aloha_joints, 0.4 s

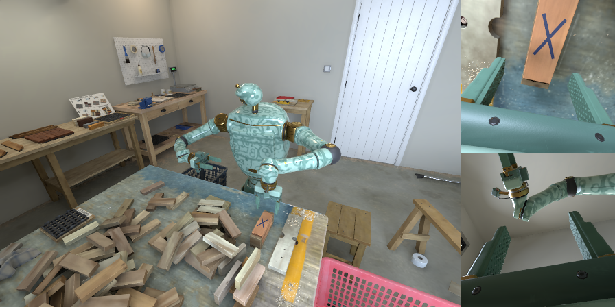R joints 63 55 -55 112 163 -48 114, 483 -78 986, 1 100 0, -100 1 0, 72. L joints 107 45 -94 96 124 -105 84, 558 238 864, 1 0 -100, 1 -100 0, 77. Torso joints 201. Base. Camera 1277 468 1511, -78 -44 -44, -47 88 -4
[1.867, 0.792, -1.640, 1.678, 2.167, -1.836, 1.475, 0.70, 1.107, 0.958, -0.958, 1.958, 2.840, -0.845, 1.993, 0.65, 0.201, 0.000, 0.000, 0.000]

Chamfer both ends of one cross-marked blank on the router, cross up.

[1.838, 0.753, -1.634, 1.612, 2.143, -1.820, 1.437, 0.70, 1.107, 0.958, -0.958, 1.955, 2.841, -0.847, 1.993, 0.65, 0.201, 0.000, 0.000, 0.000]
